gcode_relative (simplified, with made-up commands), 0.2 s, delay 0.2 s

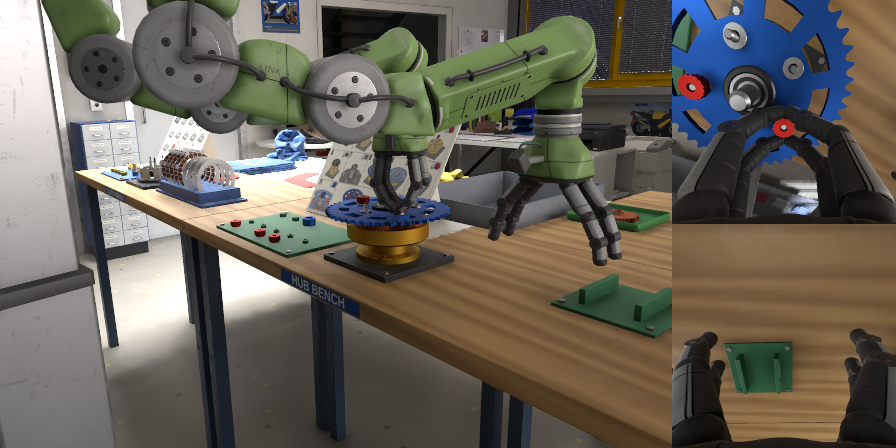R 459 -402 961, 0 -1 -100, 16 99 -1, 126, tips 19 -81 143, 18 80 143, -18 81 143, -18 -81 143. L 495 -114 974, 1 0 -100, 27 -96 0, 0, tips 19 6 146, 18 -6 146, -18 -6 145, -18 6 146. Base. Camera -272 -695 1183, 70 67 -25, 69 -72 -3

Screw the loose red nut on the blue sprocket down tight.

T2 G91 G1 X0.0 Y0.0 Z0.0 A0.0 B0.0 C0.0 S10.0
T2 M100 (ring) 0.0 1.1 -0.5
